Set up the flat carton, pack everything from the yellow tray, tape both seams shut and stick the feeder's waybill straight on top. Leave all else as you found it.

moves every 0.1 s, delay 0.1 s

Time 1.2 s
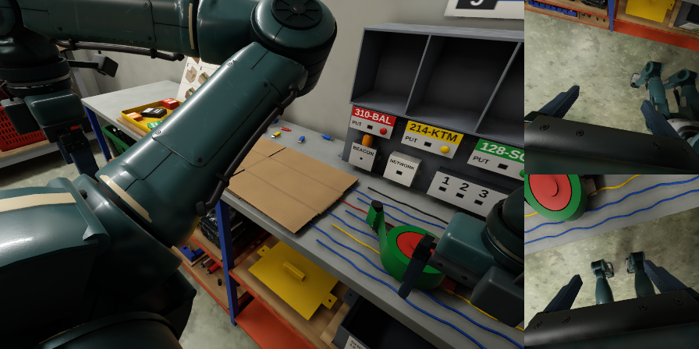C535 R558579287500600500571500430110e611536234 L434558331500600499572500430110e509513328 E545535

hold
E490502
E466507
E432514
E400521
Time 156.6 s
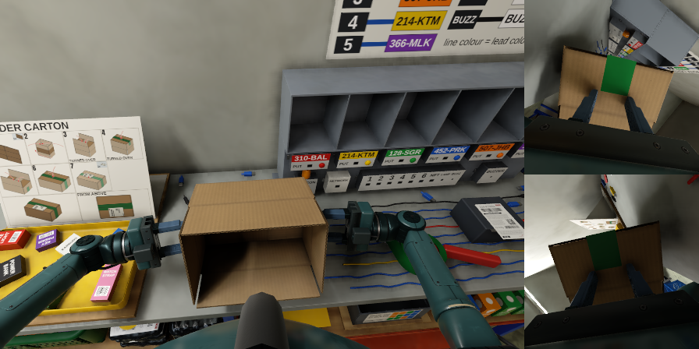C544 R530630340400507507504593464052e580609263 L462630334597506525496407536050e396598252 E500544

R496507499475502496500 L505506499475499499500
R495507498475502496500 L504506499475499499500
R495507498475502496500 L504506499475499499500
R496507498475501496500e506497503 L505506499475499499500e495491510
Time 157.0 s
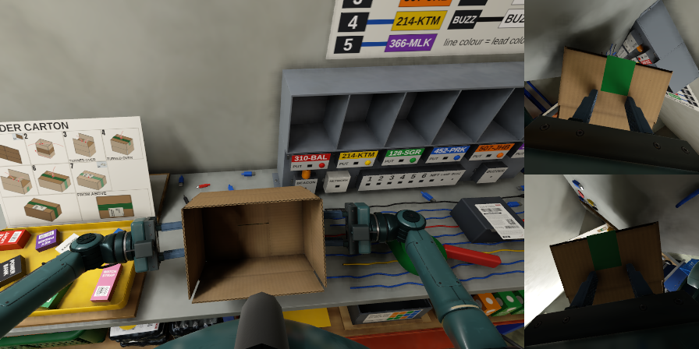C544 R530633340401514507506574433052e581609262 L462633334596514524494426567050e393595254 E500544

R496507499475501496500 L505506500475499500500
R496508498475501496500 L505507500475500500500
R496510498475501496500 L505509499475500499500
R495511498475500496500 L505511499475500499500
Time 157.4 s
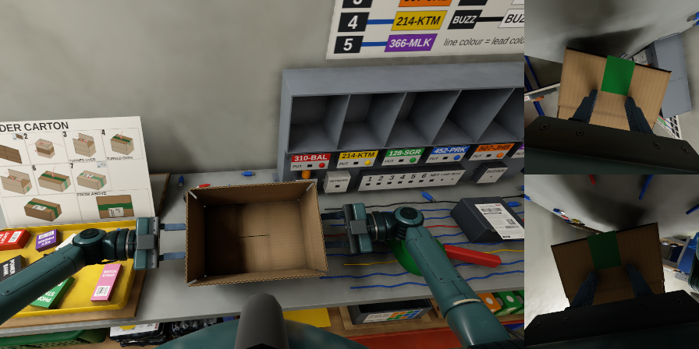C544 R530636339402521503507545411052e584608264 L462636334596521519492455589050e391592258 E500544

R495515499476500496500 L504514499476500500500
R496518499478500496500 L505517500479500500500
R496518499483500497500 L505517500484500500500
R496515499488500498500 L505514500488501500500
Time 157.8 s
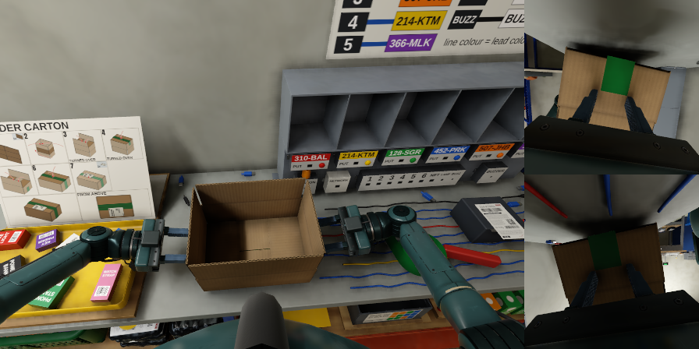C544 R530644339404527495508512401052e582605270 L462644333596527512491488599050e394592264 E500544

R496514499490500499500 L505513500490501500500
R496513499491499499500 L505512499492501500500
R496508499495499499500 L505507500495500500500
hold
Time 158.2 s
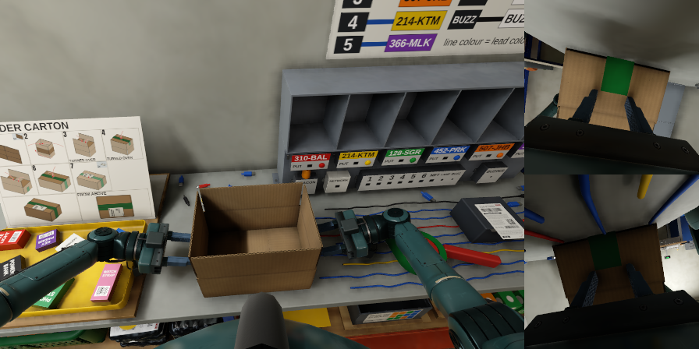C544 R530648340404527492509501400052e580603275 L462648334596528509491499600049e397593267 E500544

hold
R502500499 L497501499
R509495500 L490496498
R514482501 L485482499500500500500e484487496
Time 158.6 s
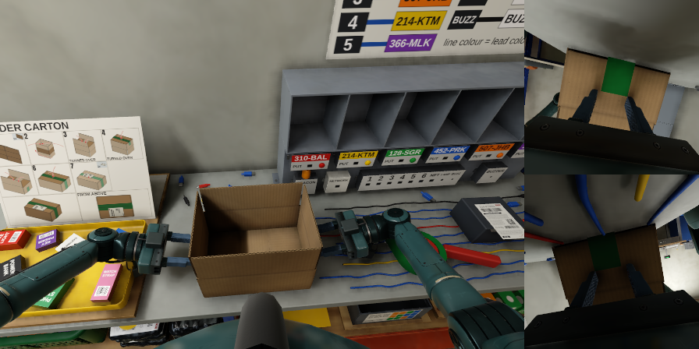C544 R532647339404528492509500400052e581603274 L460647333596528508491500600050e396592266 E500544

R515469501 L484469499
R515464500500499497500 L485464499502502502500
R514464500502498493500 L487465498504506505500
R512467501506494483500 L490472497509514512500
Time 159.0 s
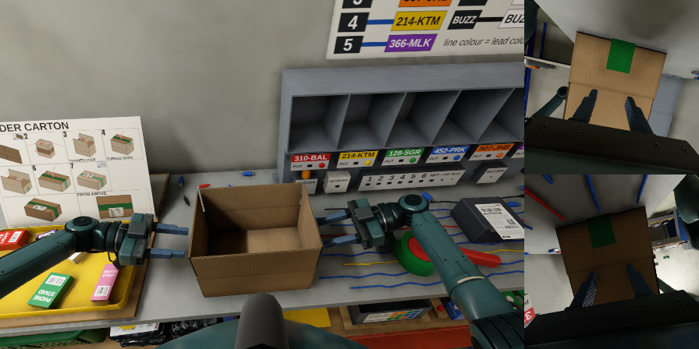C544 R538633340406533491510501401052e589602270 L454633333595531506495497600050e387584264 E500544

R511471501509490473500 L491479497514521518500
R512472502511488468500 L491482497517525521500
R513472501511488467500 L490483497517526522500
R514472502511488466500 L490483497517526523500
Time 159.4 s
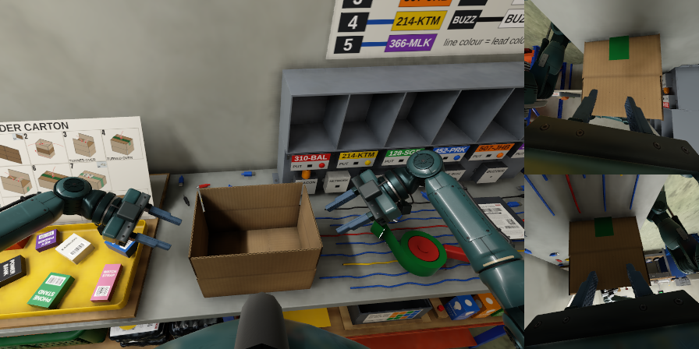C544 R543623340426566486525507403052e596597273 L451626331583554488526480594050e384576268 E500544

R511473503512488467500e510471524 L490483499517525523500
R494478502512486473500e503472527 L490484500517525522500
R474485500510484480500e494473529 L490485501517526521500
R457492499509482484500e481479531 L494486504517528518500
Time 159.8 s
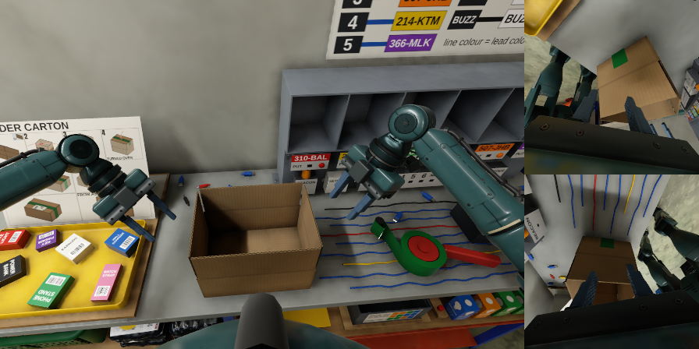C544 R543612341464593490546508412052e600585283 L447619331554582479566475571050e384567275 E500544

R447495499509481487500e467487531 L498488507516530513500
R442497499509480489500e459490530 L503491508514532507500
R442497500509480489500e458483530 L506492509512534503500
R442497500509480489500e453481528 L508494510511536502500
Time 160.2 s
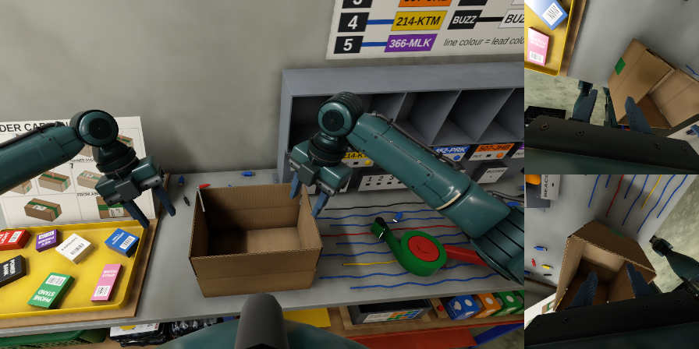C544 R517610340488599497573507432052e583576300 L447614334529594481594476522050e388562283 E500544

R442496500509481489500e447483522 L509495512511536502500e514494518
R442496500509481489500 L510495513511536502500
R446496500509481490500 L510495513511536502500
R465497500505488494500 L510495513511536501500
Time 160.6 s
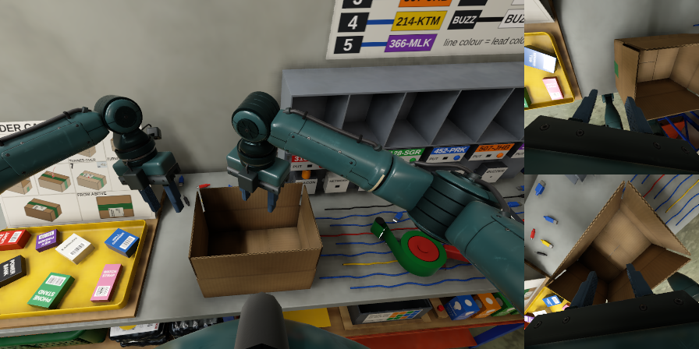C544 R493609340504600508590500456052e560569307 L451612340516597484592479467050e394560291 E500544

R487498500502496498500 L510494513512536501500
L511494513512536501500
L512494514511536502500
L511495514511536502500e508493508
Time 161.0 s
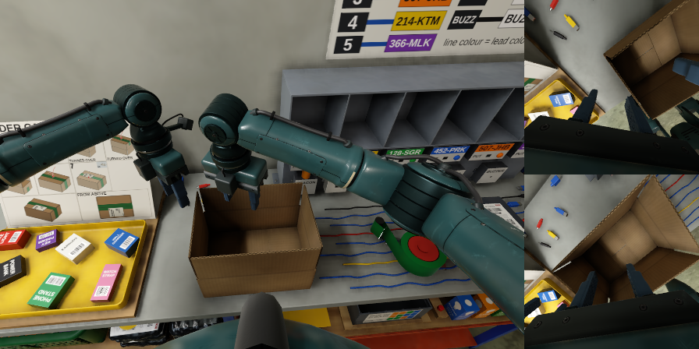C544 R490608340505599510591499459052e556568308 L455609345508599494563490423050e399559295 E500544

L510496513511534501500e505493506
L506497508507522501500
hold
L501499500
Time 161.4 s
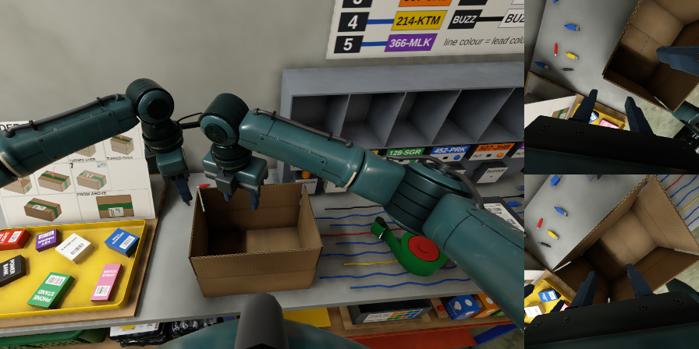C544 R490608340505599510591500459052e556568308 L458608349506600502534500406050e400557297 E500544

hold
hold
B500502501
B500505503
B501509505
